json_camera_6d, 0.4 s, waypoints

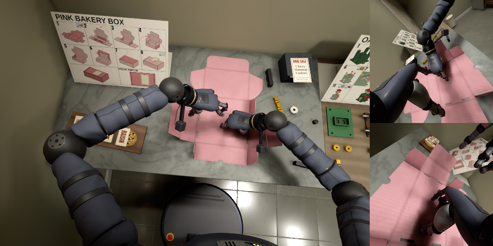R 197 28 959, -3 26 96, -95 -30 6, 52, tips 13 -1 124, 15 89 125, 6 44 73, -10 40 65, -21 39 58. L 80 -36 823, 7 26 96, -100 7 5, 96, tips 15 12 123, 24 -101 126, 6 -106 125, -10 -40 66, -21 -39 60. Base. Camera 947, 1 -26 -97
{"right": {"position": [0.197, 0.028, 0.959], "rotation": [-0.300, 0.918, -0.258, -0.953, -0.296, 0.055], "gripper": 0.052, "thumb": [0.013, -0.001, 0.124], "index": [0.015, 0.089, 0.125], "middle": [0.006, 0.044, 0.073], "ring": [-0.010, 0.040, 0.065], "little": [-0.021, 0.039, 0.058]}, "left": {"position": [0.080, -0.036, 0.823], "rotation": [0.053, 0.964, -0.260, -0.996, 0.069, 0.052], "gripper": 0.096, "thumb": [0.015, 0.012, 0.123], "index": [0.024, -0.101, 0.126], "middle": [0.006, -0.106, 0.125], "ring": [-0.010, -0.040, 0.066], "little": [-0.021, -0.039, 0.060]}, "base": [0.000, 0.000, 0.000]}

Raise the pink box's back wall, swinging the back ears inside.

{"right": {"position": [0.207, 0.032, 0.940], "rotation": [-0.274, 0.924, -0.265, -0.961, -0.276, 0.029], "gripper": 0.035, "thumb": [0.015, 0.013, 0.113], "index": [0.016, 0.078, 0.108], "middle": [0.006, 0.044, 0.074], "ring": [-0.010, 0.040, 0.066], "little": [-0.021, 0.039, 0.060]}, "left": {"position": [0.088, -0.029, 0.850], "rotation": [0.175, 0.951, -0.257, -0.984, 0.178, -0.010], "gripper": 0.068, "thumb": [0.015, -0.009, 0.125], "index": [0.024, -0.092, 0.126], "middle": [0.006, -0.088, 0.126], "ring": [-0.010, -0.040, 0.065], "little": [-0.022, -0.039, 0.059]}, "base": [0.000, 0.000, 0.000]}
